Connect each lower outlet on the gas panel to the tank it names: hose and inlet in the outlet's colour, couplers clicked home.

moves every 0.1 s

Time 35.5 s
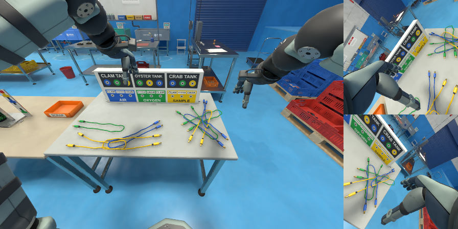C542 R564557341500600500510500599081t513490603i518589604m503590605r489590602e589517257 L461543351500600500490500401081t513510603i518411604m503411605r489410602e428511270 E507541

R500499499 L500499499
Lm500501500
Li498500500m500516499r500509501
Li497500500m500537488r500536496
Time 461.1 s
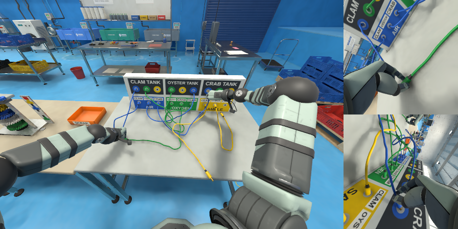C542 R558598405497557582400492502000t514533605i515548606m505538552r491535547e575536312 L429637350489599506504507400002t513470604i513450605m506462553r492464546e410556265 E473541

R499488501491501500500
R499488501491502500500
R499487501492502500500
R500489501494501500500
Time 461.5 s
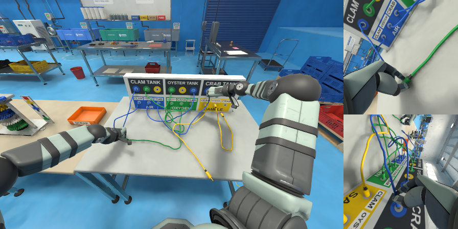C542 R558594404498568573400492505000t514533605i515548606m505538552r491535547e574534312 L429637350489599506504507400002t513470604i513450605m506462553r492464546e410556265 E473541

R500492501495501500500
R501495502
Lt503482493
hold
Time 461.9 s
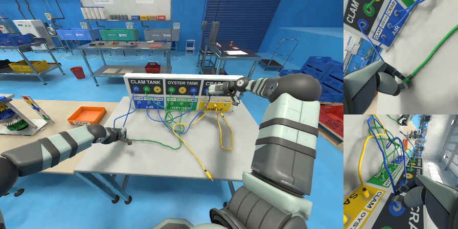C542 R558593404499572570400492506000t514533605i515548606m505538552r491535547e574534312 L429637350489599506504507400002t513470604i513450605m506462553r492464546e410556265 E473541

hold
R500498503t502526487i503473486r500501500
R500497504t503529484i504471483
R500497505t503530484i505470483
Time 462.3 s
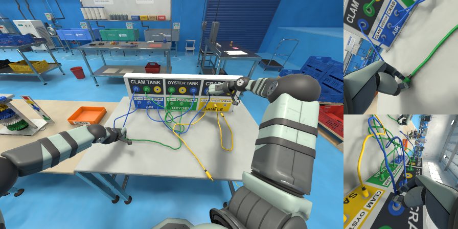C542 R558592405499571570400492506000t514533605i515548606m505538552r491536547e574535312 L429637350489599506504507400002t514470604i513450605m506462553r492464546e410556265 E473541

R501498505
R501497506
R501498509
R501500512
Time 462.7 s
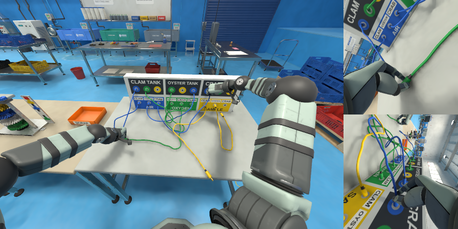C541 R558592407498572570400492505000t513533604i514548606m505538552r491536547e574537314 L429637350489599507504507400002t514470604i513450605m506462553r492464546e410556266 E473541

R502502513502501500500
R502502514
R502501513
hold
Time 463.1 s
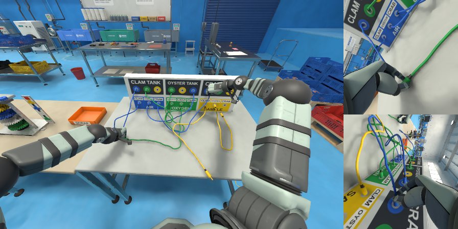C541 R558592409498572570400492505000t513533604i514548606m505538552r491536547e575539316 L429637351489599507504507400002t514470604i513450605m506462553r492464546e410557267 E473541

R502501513
hold
hold
R501500505 Lt501486495i502515494
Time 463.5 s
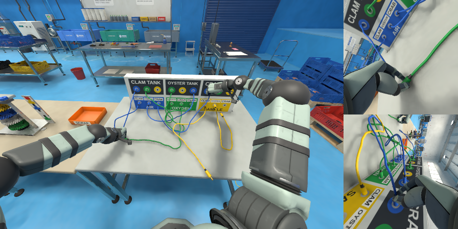C541 R558592409498572570400492506000t513533604i514548606m505538552r491536547e575540316 L429637351489599507504507400002t514470604i513450605m506462553r492464546e410557268 E473541

R500499499t502521490i504478489m500500502r500499502 Lt500495499i500505499
R500499499t500504497i500494497m500499506r500499504 Lt500501500i500499500
Rt500492500i499506500r500498508
Rt499490500i499508500m500499507r500498506 Li500499500
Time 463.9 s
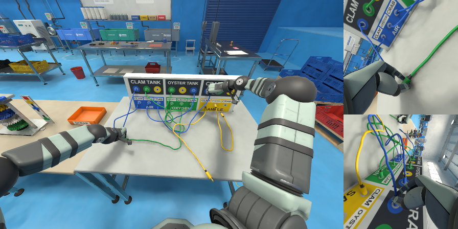C542 R558592407499571571401492506002t514529604i513550605m505537558r491534553e574536312 L429637350489599506504507400005t513473605i513448605m506462553r492464546e410556265 E473541

R500497499t498490501i499509500r500499504 Lt500500499
R500495497t499495500 L500496498t500502500i500497500
R499492497500500500500t500499500i500502500m500500502 L500493498t500504500i500496500
R497486495498502500500i500499500m500500501 L499486497m500500501r500501501
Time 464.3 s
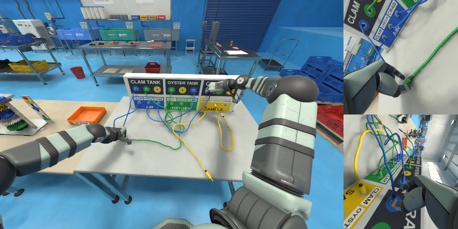C542 R559590407499571570401492507012t512522604i513557605m505536562r491534555e574536312 L429635349489599506504507400009t513475604i513445606m506462553r492464546e410555265 E473541

R494481493497504500500 L499479497i500499500m500501505r500501504
R488477486495506500500 L499469495r500501504
R482477479492507500500 L500462493r500501505
R475479471490509500500 L499454490m500500502r500501505
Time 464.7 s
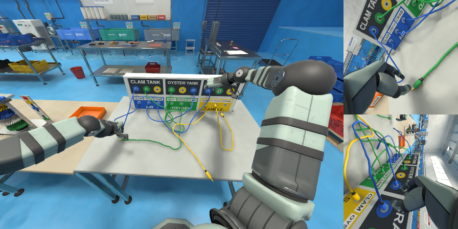C542 R553581400505578563402493516011t513523604i513556605m505536562r491534555e568526306 L429621348489599507504507400010t513476604i513444606m506463557r492466552e410548261 E473541

R471483465489511501500 L499450488m500500502
R468487461489512501500 L499448487r500500503e500475484
R466489459489512501500 L499448486m500500502e500477484
R465490459488511502500 L499450486e502477484
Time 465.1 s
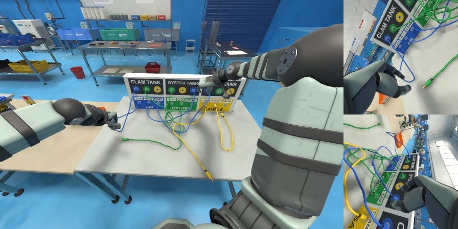C542 R540577384513587548406495534011t513523604i513556605m505536562r491534555e554511293 L429600343489599507504507400010t513476604i513444606m506463560r492466555e409536254 E473541

R465490459488511503500 L499454487m500500502e504479485
R465491459489512504500e458487470 L500462490e505484488
R465491459489512504500e449492472 L500471492m499500502e504488492
R465491460489511504500e454496473 L499481494e503493496
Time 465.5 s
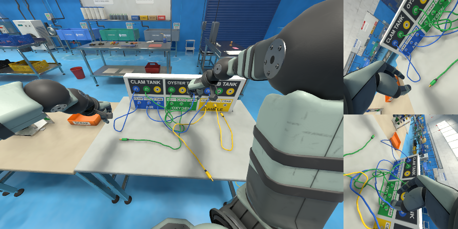C542 R525573366515594531413497550011t513523604i513556605m505536562r491534555e537505279 L429585340490599507504507400010t513476604i513444606m505463562r492466555e411529248 E473541

R468491463490510504500 L499490496
R474493469492508504500 L500495498
R481494476494507503500e485500482
R489496484496504502500e487502490 Lt499501500
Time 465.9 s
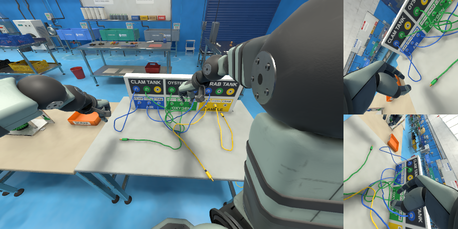C542 R515571354513597519420499560011t513523604i513556605m505536562r491534555e527504268 L428583339490599507504507400010t513476604i513444606m505463562r492466555e411528247 E473541

R493498491497502501500e491502497
R497499496e496501501
hold
hold
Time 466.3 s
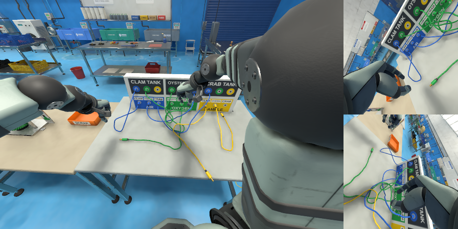C542 R514570352513598517420500560011t513523604i513556605m505536562r491534555e525504266 L429583339490599507504507400011t512477604i513444606m505463562r492466555e411528247 E473541

hold
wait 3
R501500500
hold
hold
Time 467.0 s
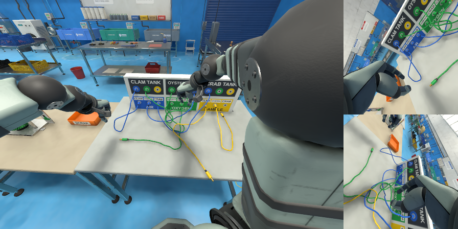C542 R514571352513598517420500560011t513523604i513556605m505536562r491534555e525504266 L428583339490599507504507400011t512477604i513444606m505463562r492466555e411528247 E473541

hold
hold
B501498494
B502493484
B503488472
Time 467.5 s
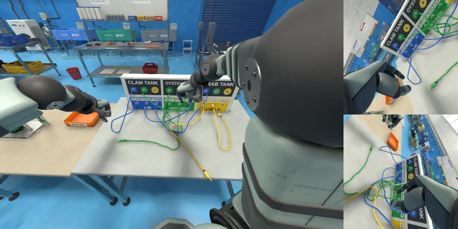C541 R514570353513598517420500560011t513523604i513556605m505536562r491534555e525504267 L429583339490599507504507400011t512477604i513444606m505463562r492466555e412528247 E473541

B504483460
B506479450
B507475442
B507472434
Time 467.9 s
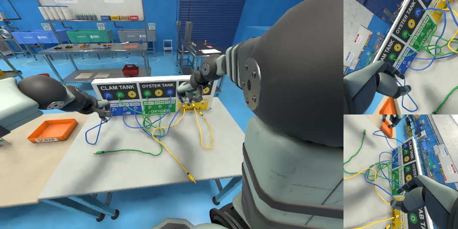C542 R514571353513598517420500560011t513523604i513556605m505536562r491534555e523504266 L429583339490599507504507400011t512477604i513444606m505463562r492466555e410528244 E473541

B507470428
B507467423
B508466421
B508466420
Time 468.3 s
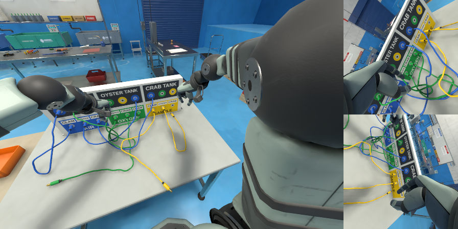C542 R514570352513598517420500560011t513523604i513556605m505536562r491534555e523504265 L429583339490599507504507400011t512477604i513444606m505463562r492466555e409528243 E473541

B508467421
B507468424
B507470429
B506473437
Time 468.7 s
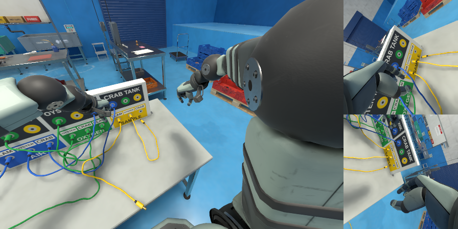C542 R514571352513598517420500560011t513523604i513556605m505536562r491534555e523504265 L429583339489599506504507400011t512477604i513444606m505463562r492466555e409528243 E473541

B506476444
B505480453
B504485463
B503490475
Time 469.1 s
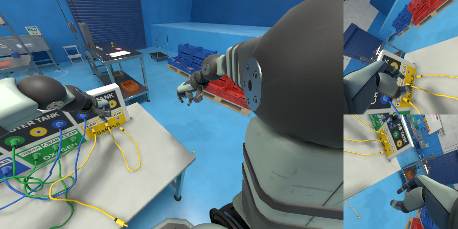C542 R514571352512598517420500560011t513523604i513556605m505536562r491534555e524504265 L428583339489599506504507400011t512477604i513444606m505463562r492466555e410527245 E473541

B502495486
hold
hold
hold
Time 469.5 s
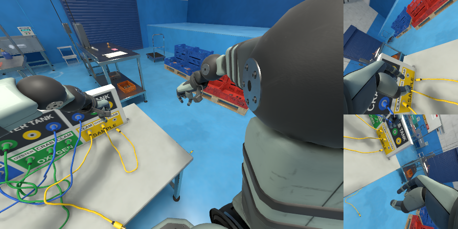C542 R514570352513598517420500560011t513523604i513556605m505536562r491534555e525504266 L428583339490599507504507400011t512477604i513444606m505463562r492466555e411528247 E473541

hold
hold
hold
hold
hold
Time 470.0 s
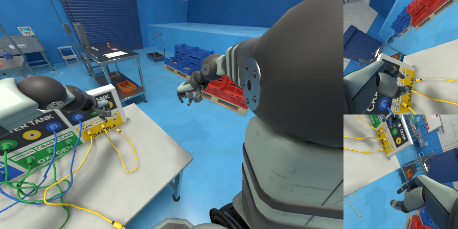C542 R514571352513598517420500560011t513523604i513556605m505536562r491534555e525504266 L428583339490599507504507400011t512477604i513444606m505463562r492466555e411528247 E473541

L501501495
L502503490500498500500
L504507481500495501500
L506512471500492502500
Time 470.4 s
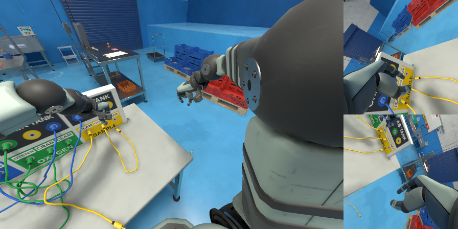C542 R514571352513598517420500560011t513523604i513556605m505536562r491534555e525504266 L429585335489599506507507400011t512477604i513444606m505463562r492466555e410527245 E473541

L508517462500488502500
L510520457499484502500
L510521456498479503500
L510520458498476504500e533482506
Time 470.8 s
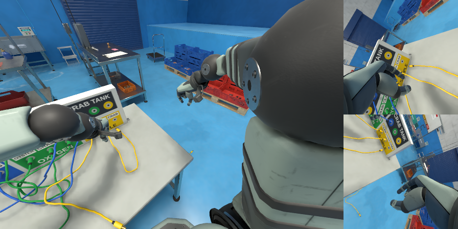C542 R514570353513598517420500560011t513523604i513556605m505536562r491534555e525504267 L434593319485599502529506404011t512477604i513444606m505463562r492466555e413523243 E473541

L509518462498474505500e546477507
L507516465498473504500e553479508
L506514468497472504500e554485508
L506514470497472503500e553491508
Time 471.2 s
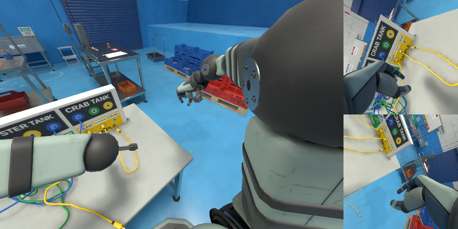C542 R514571353513598517420500560011t513523604i513556605m505536562r491534555e525504267 L437600303480597491562506422011t512477604i513444606m505463562r492466555e433514246 E473541

L506513473497472503500e549496507
L505512474496472503500e540502510
L505511476496473502500e530506512
L504511477496473501500e526507510
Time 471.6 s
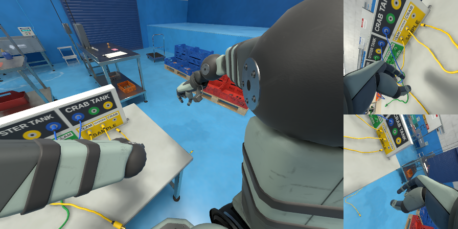C542 R514571353513598517420500560011t513523604i513556605m505536562r491534555e525504267 L440606292482596478588506453011t512477604i513444606m505463562r492466555e450514250 E473541

L504511478496473501500
L504510479496473501500e505514517
L503510479495473500500e493517521
L503510480495473500500e491517519
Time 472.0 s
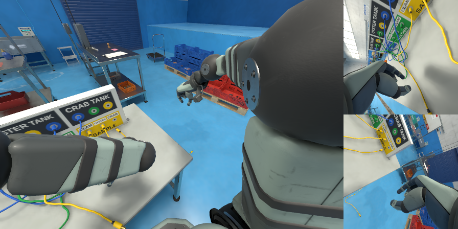C542 R514571353513598517420500560011t513523604i513556605m505536562r491534555e525504267 L442610283492594466599505491011t512477604i513444606m505463562r492466555e453520256 E473541

L502510480496473499500
L502509480496473499500e493510510
L502509480495474499500e496506506
L503509481495474498500e495504504
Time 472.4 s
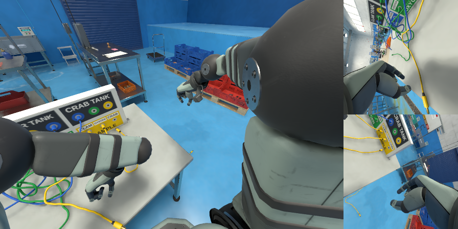C542 R514571353513598517420500560011t513523604i513556605m505536562r491534555e525504266 L444614274508591459595504530011t512477604i513444606m505463562r492466555e451524261 E473541

L502508481496474497500e487502502
L501508481497474497500e475504501
L501508481497473497500
L502509481497473496500
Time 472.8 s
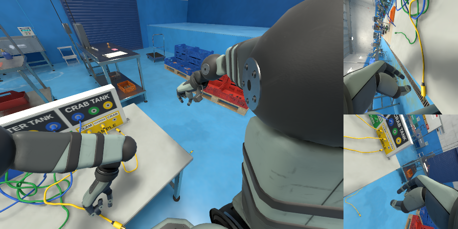C542 R514570353513598517420500560011t513523604i513556605m505536562r491534555e525504266 L445618267528588462577504564011t512477604i513444606m505463562r492466555e440525261 E473541

L502509482497473496500
L501510483497473496500
L501511486498476496500
L501513489499480497500
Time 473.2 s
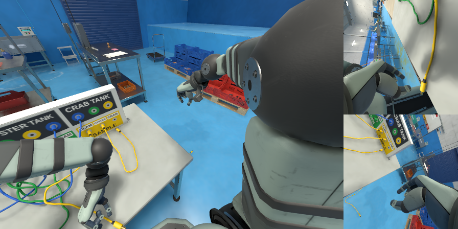C542 R514570353513598517420500560011t513523604i513556605m505536562r491534555e525504266 L447622261546584472547503588011t512477604i513444606m505463562r492466555e417533258 E473541

L501513493499485498500
L501511496499489498500
L501508498500494499500
L500506499
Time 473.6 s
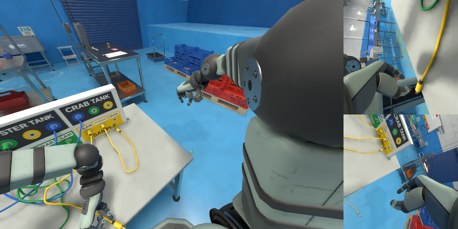C542 R514570352513598517420500560011t513523604i513556605m505536562r491534555e525504266 L447627259552583480531503595011t512477604i513444606m505463562r492466555e407540255 E473541

L500503499500500500500
hold
hold
L501503501500499500500
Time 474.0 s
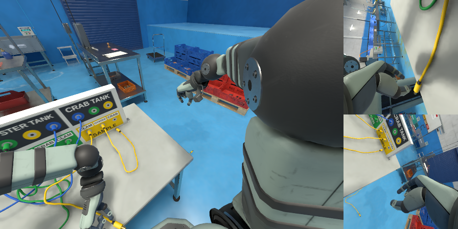C542 R514570352513598517420500560011t513523604i513556605m505536562r491534555e525504266 L447628259552583480531504595011t512477604i513444606m505463562r492466555e407541255 E473541

L501508503
L502513504500499499500
L502517504500499499500
L501517503
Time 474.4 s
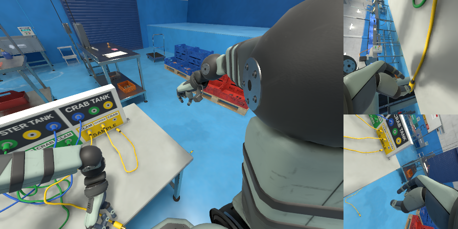C542 R514570353513598517420500560011t513523604i513556605m505536562r491534555e525504266 L448633261553582480529504595011t512477604i513444606m505463562r492466555e407545258 E473541

L500514501
L500509499
L501505499
hold
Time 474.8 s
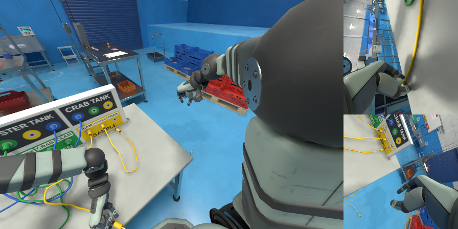C542 R514570352513598517420500560011t513523604i513556605m505536562r491534555e525504266 L448637261553582481529504596011t512477604i513444606m505463562r492466555e407548260 E473541

hold
L500500499t501500500
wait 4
L500502499
L500503499t502500501
L501499499
hold
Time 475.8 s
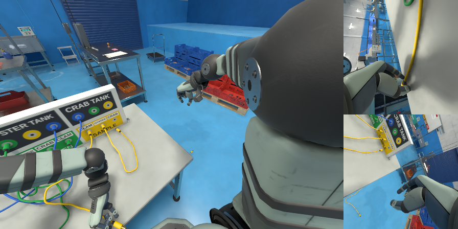C542 R514570353513598517420500560011t513523604i513556605m505536562r491534555e525504266 L448637262553582481529503596011t512477605i513444606m505463562r492466555e407548260 E473541

Lt503500500
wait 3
Lt503501500
L500500499500499500500t502498500i500503500
Lt501495500i500506500
Lt500495500
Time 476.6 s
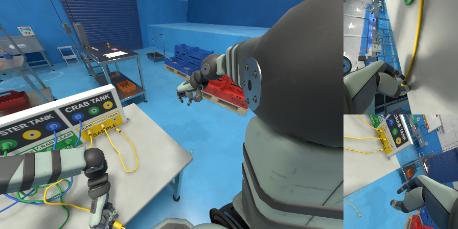C542 R514570353513598517420500560011t513523604i513556605m505536562r491534555e525504266 L448637262554582481528503596008t512476605i513447606m505463562r492466555e407548259 E473541

Lt500494500i500506500
Lt500495500i500506500
Lt501495500i501506500
hold
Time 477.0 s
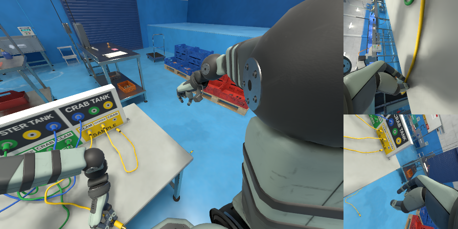C542 R514570352513598517420500560011t513523604i513556605m505536562r491534555e525504266 L448637261554582481528503596000t512471605i513452606m505463562r492466555e407548259 E473541

Lt501490497i502511496m500500499r500500499
Lt502481493i503520492m501500497r500500497
hold
Lt501488496i502514495m500500497
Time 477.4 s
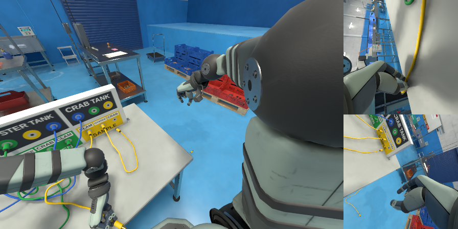C542 R514570352513598517420500560011t513523604i513556605m505536562r491534555e525504266 L448637261554582481529504596000t513469605i515454606m505463560r492466553e407548259 E473541

Lt501486495i501516494m500500497r500500498
Lt501483494i501518493r500500498
Lt502485495i502516494m500500497r500500498
Lt502487496i502513495r500500498
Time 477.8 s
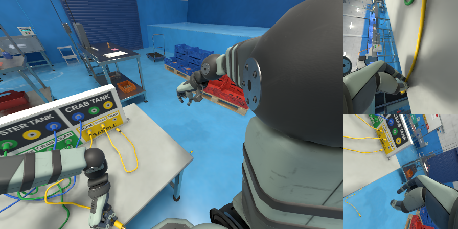C542 R514570353513598517420500560011t513523604i513556605m505536562r491534555e525504266 L448637261554582481529504596000t512470605i515454606m505463557r492466551e407548259 E473541

Lt501485495i501516494m500500498r500500498
L500498499t502487496i502514495m500500498r500499498
L501493499t502487496m500500498r500499498
L501488499t502486496m500499498
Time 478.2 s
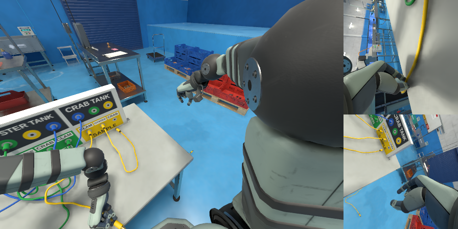C542 R514570352513598517420500560011t513523604i513556605m505536562r491534555e525504266 L448636261554582481528503596000t513470605i516454606m505463554r492465548e407547259 E473541

L501486498r500499499
L500487498
L500492499
hold
